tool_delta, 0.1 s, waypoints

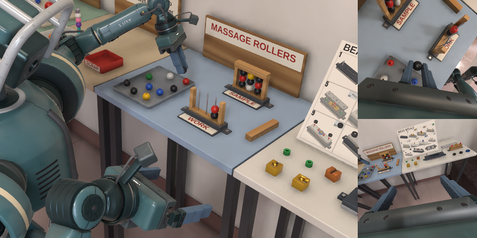R 22 547 619, 65 42 63, 69 0 -72, 110. L 41 710 1370, 37 92 -14, -35 0 -94, 22. Base. Camera 820, 2 55 84, 100 -4 0

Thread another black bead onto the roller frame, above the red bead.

R500500500 L528518498495500508478 B500500499
